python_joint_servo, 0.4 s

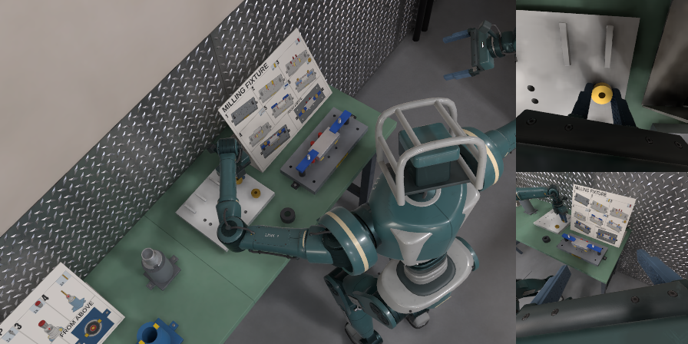R joints 4 69 58 121 -61 95 -20, 317 -352 401, 61 60 -52, 77 -60 21, 110. L joints 70 45 -74 77 -104 88 39, 538 302 35, 0 0 -100, 14 -99 0, 30. Torso joints 375. Base. Camera -376 571 1721, 46 -18 -87, -53 -84 -11
right.servo_j([0.075, 1.211, 1.011, 2.109, -1.070, 1.660, -0.358])
right.gripper.move(0.110)
left.servo_j([1.223, 0.791, -1.294, 1.349, -1.808, 1.544, 0.672])
left.gripper.move(0.030)
torso.move(0.375)
base.move(0.000, 0.000, 0.000)

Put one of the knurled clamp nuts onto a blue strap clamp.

left.servo_j([1.308, 0.804, -1.257, 1.388, -1.768, 1.658, 0.766])
left.gripper.move(0.021)
